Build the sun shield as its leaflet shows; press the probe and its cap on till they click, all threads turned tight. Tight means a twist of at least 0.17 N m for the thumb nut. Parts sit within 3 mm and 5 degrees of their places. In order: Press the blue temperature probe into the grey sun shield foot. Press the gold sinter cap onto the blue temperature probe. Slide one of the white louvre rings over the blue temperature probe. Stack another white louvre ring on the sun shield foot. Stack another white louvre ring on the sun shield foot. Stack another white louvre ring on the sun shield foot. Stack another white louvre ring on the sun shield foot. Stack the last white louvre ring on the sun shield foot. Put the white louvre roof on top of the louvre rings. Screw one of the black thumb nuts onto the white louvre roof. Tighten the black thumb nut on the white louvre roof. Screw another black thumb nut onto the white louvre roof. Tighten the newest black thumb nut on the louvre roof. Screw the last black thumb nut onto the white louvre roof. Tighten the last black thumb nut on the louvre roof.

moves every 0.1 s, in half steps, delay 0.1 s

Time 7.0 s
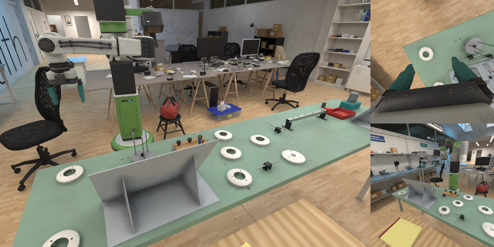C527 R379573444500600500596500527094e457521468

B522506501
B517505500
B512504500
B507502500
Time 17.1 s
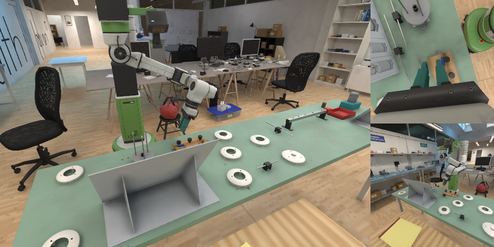C527 R496622474470595490473501596030e491568559

R514532535510506465500
R514540533510506465500
R512548531510506467500
R506548521507504477500
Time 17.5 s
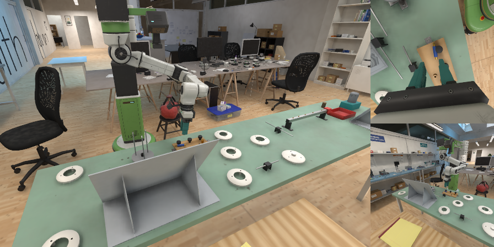C527 R499631481495600498478501598034e491567564

R503540510505502489500
R500524502
Re502496498
hold
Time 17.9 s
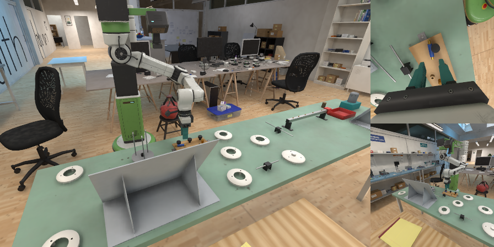C527 R499637482500600500479500598034e490568564

hold
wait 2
R500500502
hold
hold
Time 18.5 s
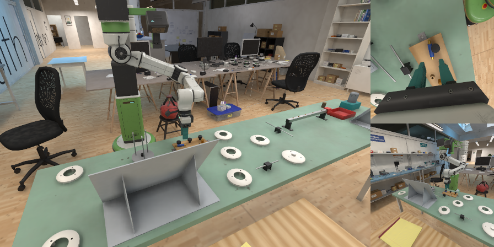C527 R499637482500600500479500598034e490568564

hold
R498518500
R498536500
R500540500
